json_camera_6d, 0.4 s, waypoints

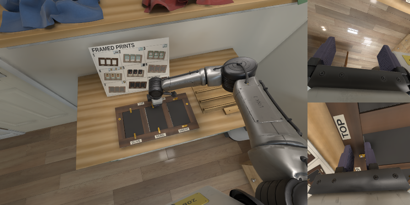R 11 -3 729, 0 41 91, 23 89 -39, 26. L -377 219 165, 0 41 91, 94 -31 14, 94. Base. Head -20 66. Camera 1521, 0 -41 -91
{"right": {"position": [0.011, -0.003, 0.729], "rotation": [0.973, -0.211, 0.094, 0.231, 0.889, -0.395], "gripper": 0.026}, "left": {"position": [-0.377, 0.219, 0.165], "rotation": [-0.342, -0.858, 0.383, 0.940, -0.312, 0.139], "gripper": 0.094}, "base": [0.000, 0.000, 0.000], "head": [-0.348, 1.151]}

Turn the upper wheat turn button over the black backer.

{"right": {"position": [0.031, -0.020, 0.717], "rotation": [0.973, -0.209, 0.096, 0.230, 0.889, -0.396], "gripper": 0.026}, "left": {"position": [-0.378, 0.219, 0.164], "rotation": [-0.342, -0.858, 0.383, 0.940, -0.312, 0.140], "gripper": 0.094}, "base": [0.000, 0.000, 0.000], "head": [-0.348, 1.151]}
